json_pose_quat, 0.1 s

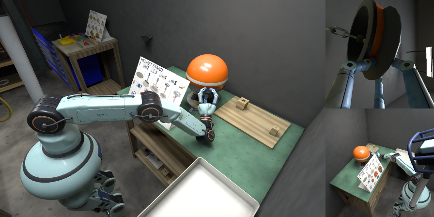R 720 -92 194, 55 65 52, -30 -42 85, 17, tips 0 -18 144, 15 5 144, -15 5 143. Base. Camera 117 -626 738, 38 65 -66, 86 -51 -1
{"arm": {"position": [0.720, -0.092, 0.194], "rotation": [0.281, 0.180, 0.457, 0.825], "gripper": 0.017, "thumb": [0.000, -0.018, 0.144], "index": [0.015, 0.005, 0.144], "middle": [-0.015, 0.005, 0.143]}, "base": [0.000, 0.000, 0.000]}

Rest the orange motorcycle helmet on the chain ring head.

{"arm": {"position": [0.720, -0.092, 0.193], "rotation": [0.278, 0.185, 0.467, 0.819], "gripper": 0.029, "thumb": [0.000, -0.016, 0.144], "index": [0.024, 0.010, 0.146], "middle": [-0.026, 0.009, 0.143]}}
